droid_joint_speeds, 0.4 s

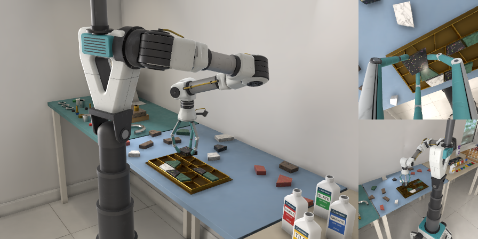R joints 77 30 -112 118 65 -72 -100, 427 -31 68, 0 -1 -100, -96 -27 0, 58, tips 0 -36 199, 29 17 199, -32 18 200. Torso joints 489. Base. Camera -891 -990 752, 75 58 -31, 61 -79 0

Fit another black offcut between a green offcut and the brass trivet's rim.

[-0.15, -0.29, 0.01, -0.04, -0.12, -0.08, 0.41, 0.75, 0.000, 0.000, 0.000, 0.000, 0.000, 0.000, 0.000, 0.000, 0.000, 0.000, 0.000, 0.000, 0.000]
